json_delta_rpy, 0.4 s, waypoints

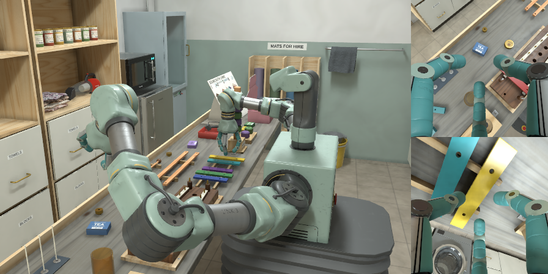R 405 -594 57, 0 0 -100, 2 -100 0, 44, tips 0 -30 147, 26 15 146, -26 15 147. L 492 248 326, 53 -53 -67, -38 -85 37, 43, tips 0 30 147, 26 -15 146, -25 -15 147. Base. Camera -67 1060 665, 31 -90 -30, -94 -33 -1

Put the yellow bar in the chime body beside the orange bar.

{"right": {"position": {"x": -0.5, "y": -0.3, "z": -32.6}, "rotation": {"roll": 0.0, "pitch": 0.0, "yaw": -0.5}, "thumb": {"thumb_x": 0.0, "thumb_y": -0.6, "thumb_z": 0.2}, "index": {"index_x": 0.2, "index_y": -0.2, "index_z": 0.0}, "middle": {"middle_x": -0.2, "middle_y": -0.2, "middle_z": 0.0}}, "left": {"position": {"x": 0.0, "y": -0.1, "z": 0.0}, "rotation": {"roll": -0.1, "pitch": 0.0, "yaw": 0.0}, "thumb": {"thumb_x": 0.0, "thumb_y": 0.1, "thumb_z": 0.0}, "index": {"index_x": -0.1, "index_y": -0.5, "index_z": 0.4}, "middle": {"middle_x": -0.3, "middle_y": -0.3, "middle_z": 0.1}}, "base": {"forward": 0.1, "left": 0.1, "turn_left": 0.0}}
